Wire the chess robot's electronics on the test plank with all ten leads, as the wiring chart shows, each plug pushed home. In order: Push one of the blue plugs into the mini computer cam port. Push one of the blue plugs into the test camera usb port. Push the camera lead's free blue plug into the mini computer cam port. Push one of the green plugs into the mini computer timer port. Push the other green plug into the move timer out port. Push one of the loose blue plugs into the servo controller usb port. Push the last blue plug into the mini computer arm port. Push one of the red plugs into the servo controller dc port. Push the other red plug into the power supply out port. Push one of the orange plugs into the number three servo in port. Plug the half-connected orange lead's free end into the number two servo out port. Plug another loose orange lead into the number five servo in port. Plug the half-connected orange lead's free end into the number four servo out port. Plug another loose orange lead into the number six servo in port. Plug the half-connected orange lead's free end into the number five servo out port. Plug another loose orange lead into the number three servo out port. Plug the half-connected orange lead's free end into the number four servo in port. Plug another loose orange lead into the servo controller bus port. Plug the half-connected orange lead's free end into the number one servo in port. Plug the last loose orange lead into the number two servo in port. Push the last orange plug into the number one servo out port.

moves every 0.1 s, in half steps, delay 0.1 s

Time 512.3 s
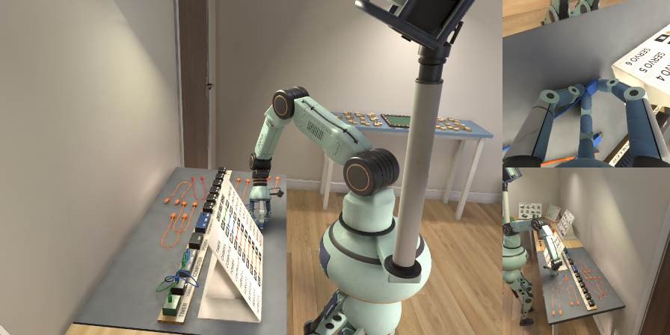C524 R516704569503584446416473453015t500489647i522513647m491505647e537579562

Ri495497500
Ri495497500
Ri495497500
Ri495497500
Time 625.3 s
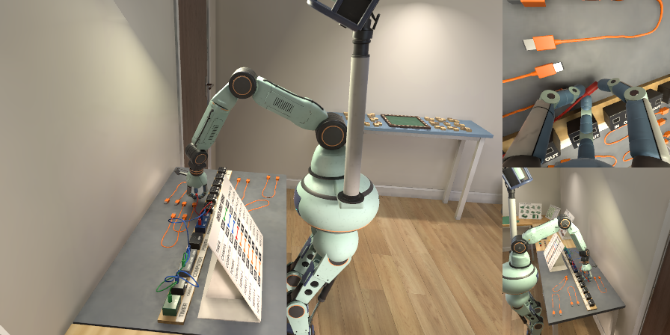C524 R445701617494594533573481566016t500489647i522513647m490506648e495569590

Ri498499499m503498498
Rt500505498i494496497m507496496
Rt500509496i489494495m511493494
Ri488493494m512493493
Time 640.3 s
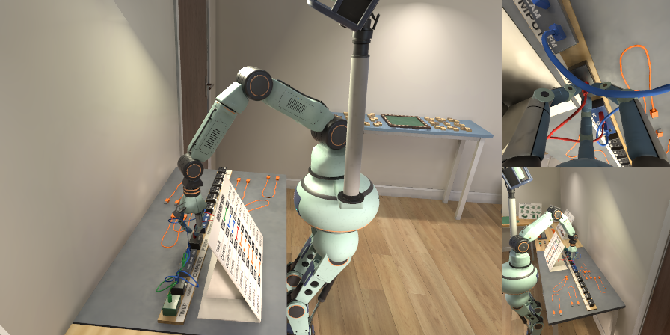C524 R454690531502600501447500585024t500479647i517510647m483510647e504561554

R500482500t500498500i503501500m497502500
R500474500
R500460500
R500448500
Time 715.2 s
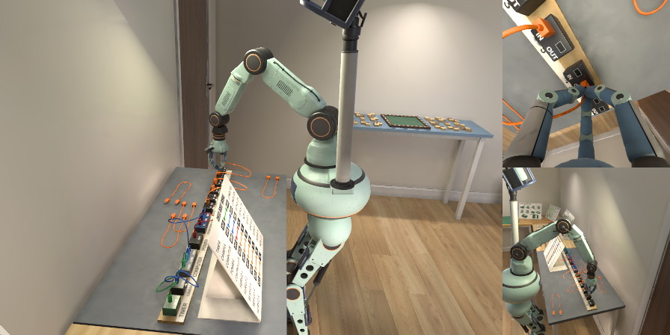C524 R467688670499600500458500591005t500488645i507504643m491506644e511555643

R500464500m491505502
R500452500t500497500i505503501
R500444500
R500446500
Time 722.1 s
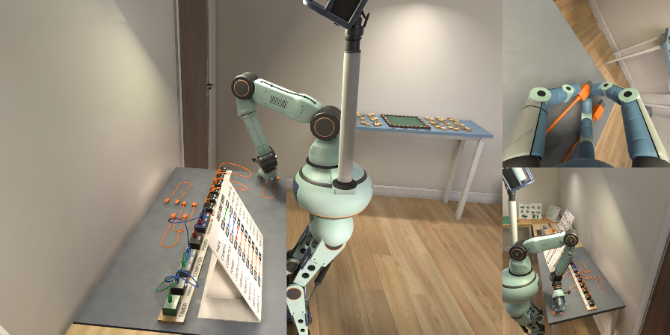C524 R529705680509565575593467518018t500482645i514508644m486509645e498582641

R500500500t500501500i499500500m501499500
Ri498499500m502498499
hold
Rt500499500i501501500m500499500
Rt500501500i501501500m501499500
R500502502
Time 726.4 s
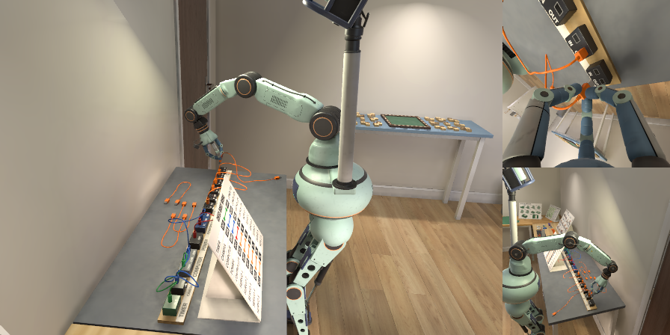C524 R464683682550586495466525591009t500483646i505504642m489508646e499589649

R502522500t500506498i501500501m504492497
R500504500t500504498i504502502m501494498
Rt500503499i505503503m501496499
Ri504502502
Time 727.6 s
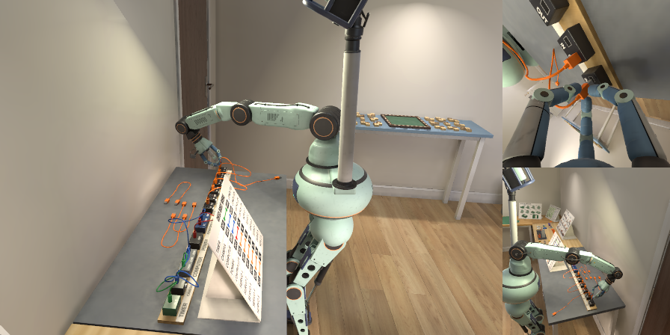C524 R465689682567574491475534591013t500483646i510505644m487508646e498622649

R505500497499500496500t500505498i500500499m504495497
Rt500503499i502501501m502496499
hold
R500500500
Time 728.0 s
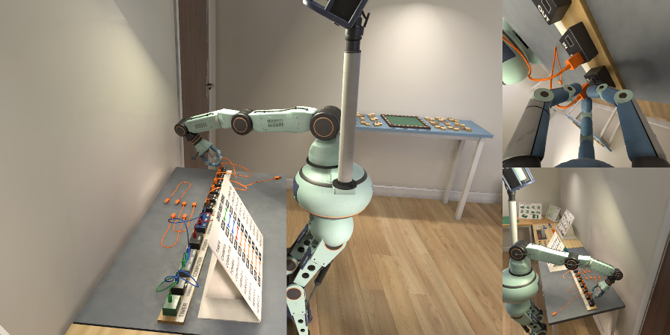C524 R465689682569572491475535590012t500483647i509505644m488508646e498625649

hold
hold
hold
R500500498 B500499500
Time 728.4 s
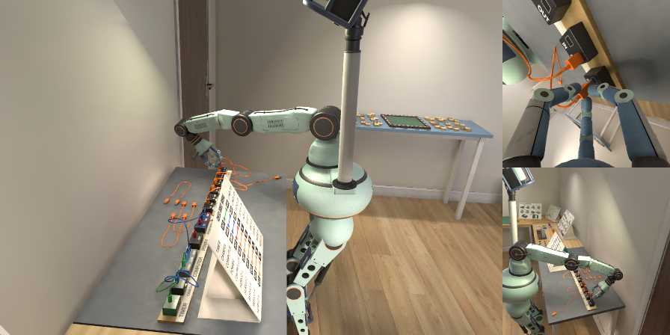C524 R465689682569572491475535590013t500483647i510506645m487508646e498626649

R501500494 B500496500
R501500487 B501493501
R502498483t500504498i499500499m503495497 B501491501
R501500479500502500500i501500500m502496498 B501488501
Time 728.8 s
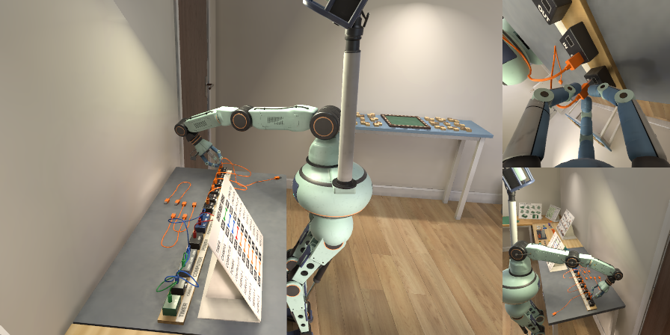C524 R466689681569572491475535590013t500483647i510506644m487508646e496618651

R501500477 B501487502
R503500477t500503499 B502486502
R500498475 B502486501
R501500477 B501487501
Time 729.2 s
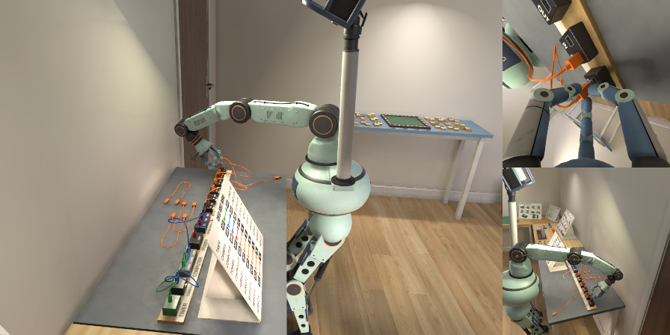C524 R465689682569572491476535591014t500483646i511506644m487508646e495611654

R502500481 B501490501
R503498485 B501492501
R500498490 B501495501
hold
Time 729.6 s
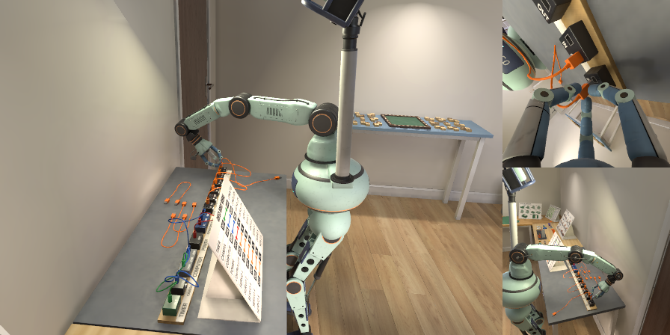C524 R465689682569572491475535590014t500483647i511506644m487508646e494607656

hold
hold
hold
hold
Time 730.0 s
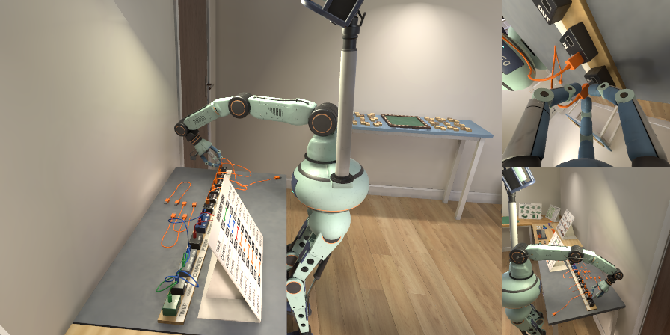C524 R465689682569572491475535590014t500483647i511506644m487508646e494607656

R498502500496500499500
R498502500494500499500
R499504502496500499500
R500504502
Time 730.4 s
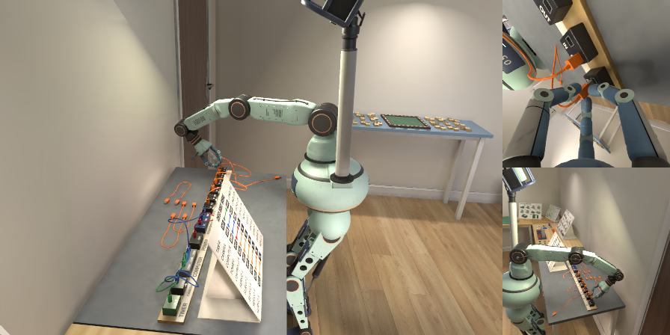C524 R465690682569571489476538589014t500483647i511506644m487508646e494610657

R500508500
R500506498
R500504498
R500504500
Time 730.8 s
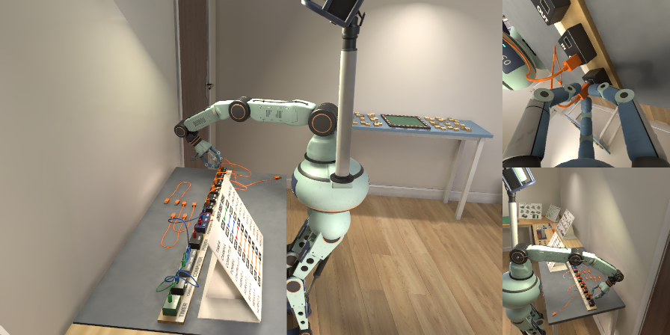C524 R465691682569571489476538589014t500483647i511506644m487508646e494612657

hold
Rm504497498
hold
R500502500i499500500
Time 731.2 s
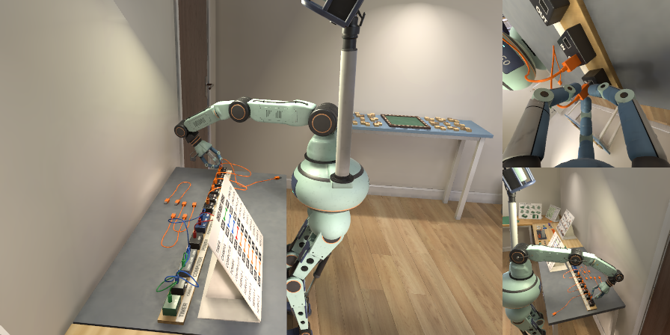C524 R465691682569571489476538589014t500483647i511506644m487508646e494612657

hold
Rm504496498
Rt500506498i497499499m507495497
R500502500500500502500t500509496i493496496m511492494
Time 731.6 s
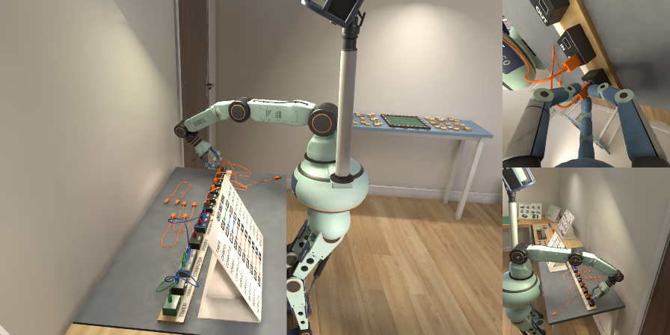C524 R465691682569571489476538589013t500483647i510506644m487508646e494612657

R502504500501500504500t500513494i489494493m515490491
R502508500501500504500t500514493i490494493m516488489
R502512500501500504500i493496495
R502512500i495497497m516487489
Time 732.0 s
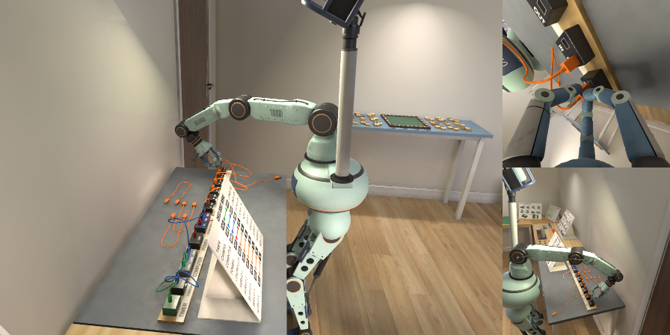C524 R465692682568573489475537590005t500484646i502501639m489508645e494609657

R500508500i496498499
hold
hold
hold
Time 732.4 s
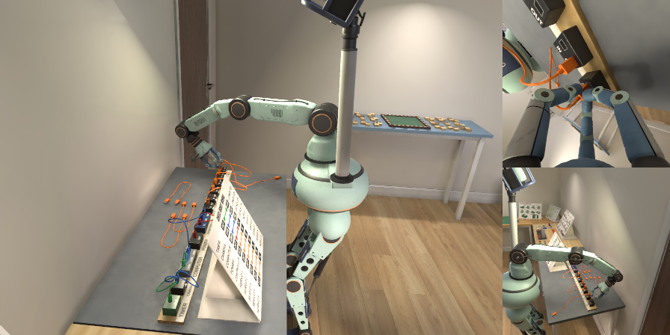C524 R465693682567573489475536590005t500484646i502501640m489508645e494610657

Rt500507497i499499499m508493495
R502504500499500502500t500501500i500500499m501500500
R504498501500498508500t500498500i502501500m498501500
R504490501502498516500t500496500i504502501m497502500
R504480499505500532500
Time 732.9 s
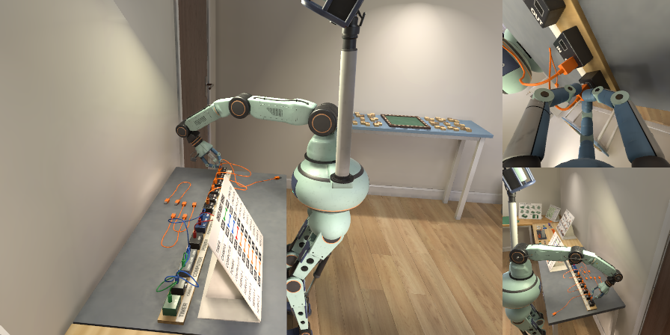C524 R465692682564576490472535589008t500482646i502501639m487510646e495601657

R506474499507500548500
R512474497508498558500t500501500i505503502
R516480496507498564500t500500501i508505504m498500501
R516484496507498566500i510506505m498500501
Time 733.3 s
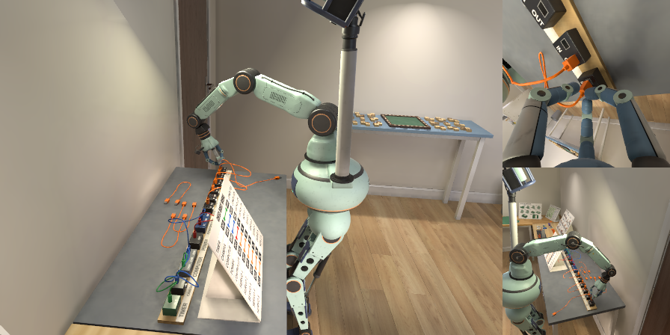C524 R466688682533594495462518591014t500481646i507504641m485510646e505568656

R514488497508498558500t500499500i508505504m498500501
R510494498506500535500i506503503
Rm499500500
Ri502501501
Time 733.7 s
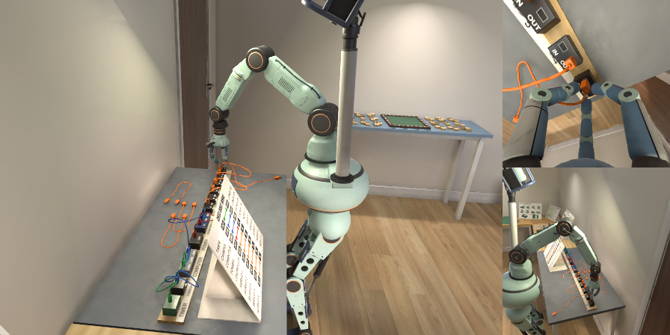C524 R468686681499600500458499591023t500480646i516509646m483510646e513555654

Rm499500500
R500500502t500505500i496498500m504498500
hold
R500500502i496498500m504498500
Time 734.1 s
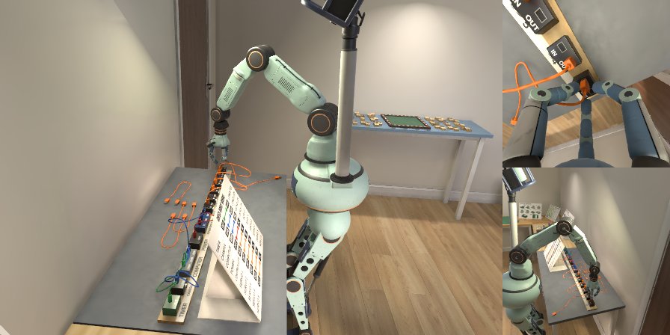C524 R467686682499600500458500591020t500482646i516509647m484509647e513555655

Rt500505500i496498500m504497500
R500502500t500501500i499499500m501499500
R500506500t500504498i494497497m505497497
R500508500t500502500i498499500m502499500
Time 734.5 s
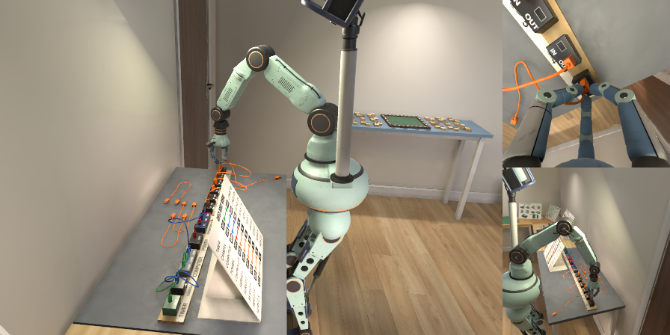C524 R467687682499600500458500591012t500486646i512507647m488507646e512556655

R500510500t500503499i495497498m504497498
R500510500t500506497i493496496m508495496
R500512500t500510495i488493493m512493493
R500514500t500509496
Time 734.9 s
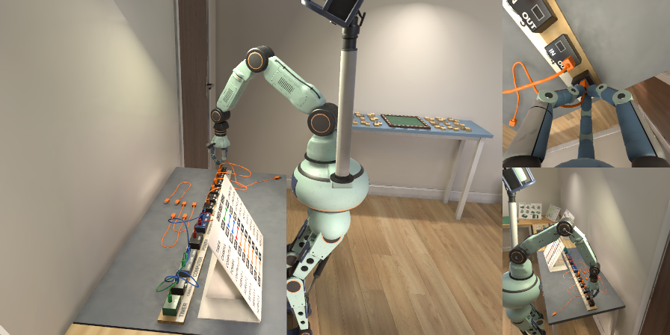C524 R468688682500600500458500591002t500489645i506504644m492505644e512557655

R500518500
R498520500i493496496
Rm509494495
R500512502
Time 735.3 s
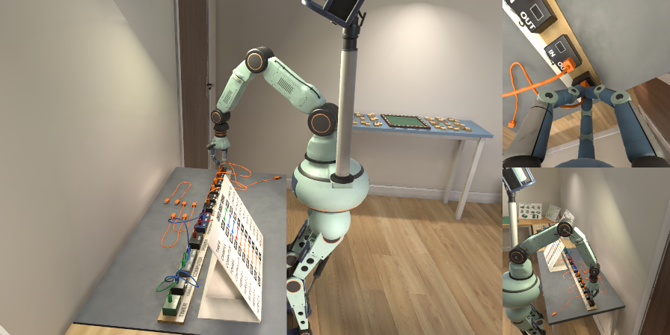C524 R467690682500600500458500591001t500490645i505503643m493505644e511557655

hold
hold
R500504502t500507496i495497496m507495496
R500494502t500499499i503502500m499500500
R500486502t500491501i511507503m491505502
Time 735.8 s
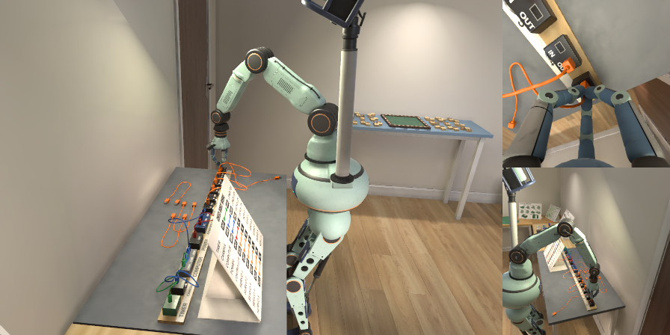C524 R468690682500600500458500591001t500489645i505503643m493505644e511557655

R500476500t500488501i514508503m488506502
R500468500t500489502i512507503m488506503
R500462500t500495501m493503502
R500452500m497501501
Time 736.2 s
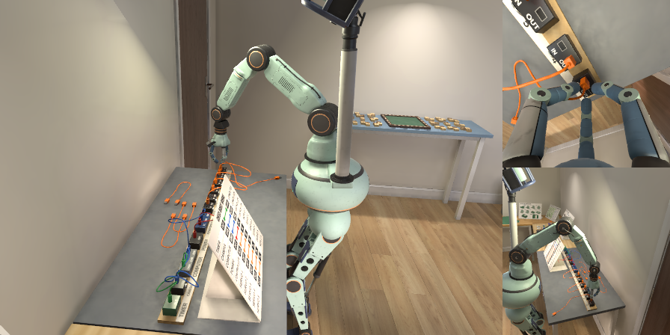C524 R468684682499600500458500591027t500478647i518511646m482511646e514553654

R498444500
R500446500
R500456500
R500474500
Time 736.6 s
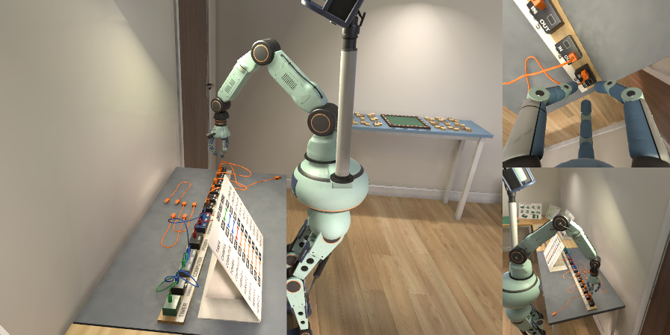C524 R468673682499600500458499591030t500477647i520511647m480511647e519546651

hold
R500500500
hold
R500496502
